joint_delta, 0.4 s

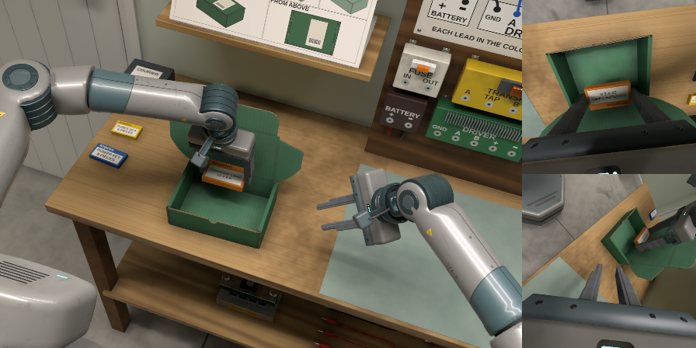R joints 92 65 -84 111 -71 62 -90, 595 -244 938, 21 58 -79, 66 51 55, 30. L joints 99 14 -98 88 -93 82 -103, 675 5 870, 20 2 -98, -5 100 1, 94. Torso joints 578. Base. Camera -79 -297 1869, 61 18 -78, 34 -94 5

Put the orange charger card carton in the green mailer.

L494492499494493494503495 B500500500
